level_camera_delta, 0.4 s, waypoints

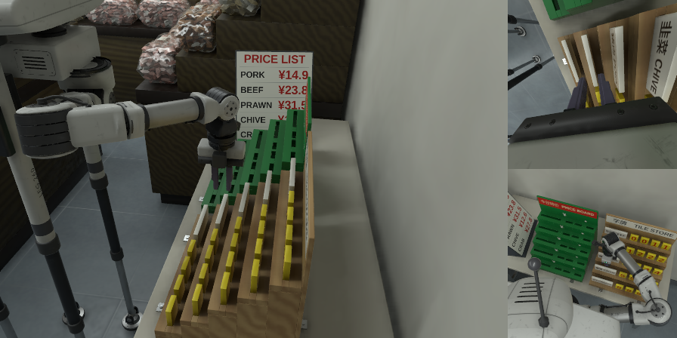R -64 579 827, 0 100 -1, 99 0 -10, 22. Base. Camera 783, 2 54 84, 100 -3 0

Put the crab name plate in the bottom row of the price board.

R498591505499502499500 B500500500
